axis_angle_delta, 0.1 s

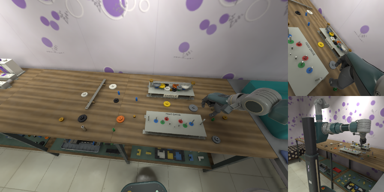R 424 -360 130, 3 1 -100, 97 24 3, 27, tips 15 17 124, 15 74 125, 7 43 74, -10 40 66, -21 39 60. Base. Camera 130 -11 592, 67 -5 -74, -7 -100 0

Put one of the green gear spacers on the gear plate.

position: 0.2 -3.3 -0.8; rotation: -0.10 0.14 0.98 4.1; gripper: 1.6; thumb: 0.0 0.9 0.0; index: 0.0 -0.5 0.0; middle: 0.0 0.0 0.0; ring: 0.0 0.0 0.0; little: 0.0 0.0 0.0
